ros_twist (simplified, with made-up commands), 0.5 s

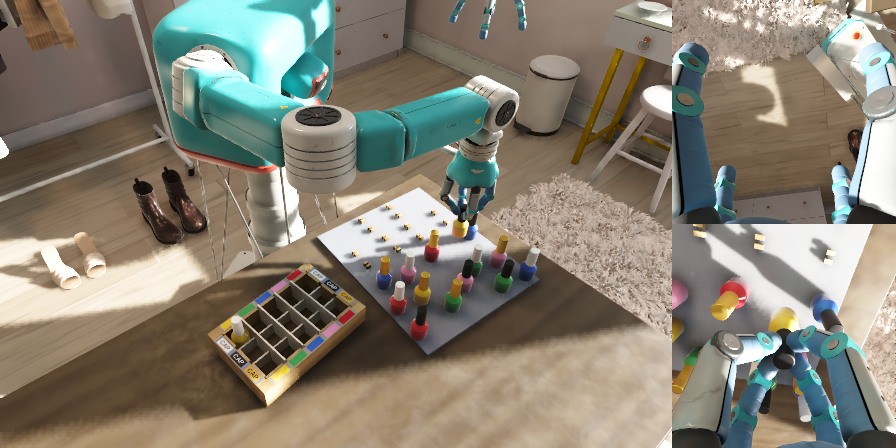R 517 -214 111, 0 0 -100, 94 33 0, 10, tips 0 -12 122, 12 0 123, 0 12 122, -12 0 123. L 477 194 302, 0 0 -100, 0 -100 0, 126, tips 0 73 123, 73 0 123, 0 -73 123, -73 0 123. Base. Camera 518 -907 692, -25 69 -68, 94 33 -1

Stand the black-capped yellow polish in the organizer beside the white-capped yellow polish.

right_twist: {linear: {x: -0.128, y: -0.173, z: 0.112}, angular: {x: 0.00, y: 0.00, z: 0.00}}
right_gripper: {position: 0.000}
right_thumb: {thumb_x: 0.000, thumb_y: 0.000, thumb_z: 0.000}
right_index: {index_x: 0.000, index_y: 0.000, index_z: 0.000}
right_middle: {middle_x: 0.000, middle_y: 0.000, middle_z: 0.000}
right_ring: {ring_x: 0.000, ring_y: 0.000, ring_z: 0.000}
left_twist: {linear: {x: 0.000, y: 0.000, z: 0.000}, angular: {x: 0.00, y: 0.00, z: 0.00}}
left_gripper: {position: 0.126}
left_thumb: {thumb_x: 0.000, thumb_y: 0.000, thumb_z: 0.000}
left_index: {index_x: 0.000, index_y: 0.000, index_z: 0.000}
left_middle: {middle_x: 0.000, middle_y: 0.000, middle_z: 0.000}
left_ring: {ring_x: 0.000, ring_y: 0.000, ring_z: 0.000}
cmd_vel: {linear: {x: 0.000, y: 0.000}, angular: {z: 0.000}}
